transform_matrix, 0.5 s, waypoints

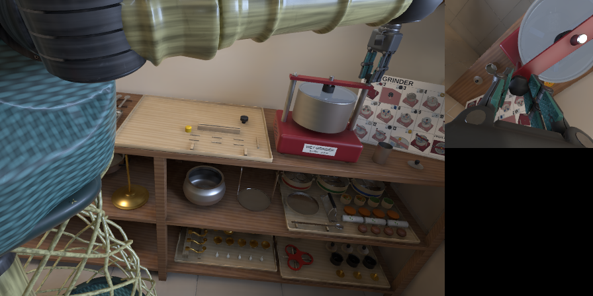R 993 -392 316, -1 0 -100, 35 94 0, 33. Base. Camera -118 -574 581, 69 49 -54, 63 -77 10
matrix: -0.938 0.345 -0.007 0.993 0.345 0.938 0.000 -0.392 0.006 -0.002 -1.000 0.316; gripper: 0.033
base: 0.000 0.000 0.000

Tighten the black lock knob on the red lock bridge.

matrix: -0.299 0.954 -0.003 0.993 0.954 0.299 0.004 -0.392 0.005 -0.002 -1.000 0.316; gripper: 0.000
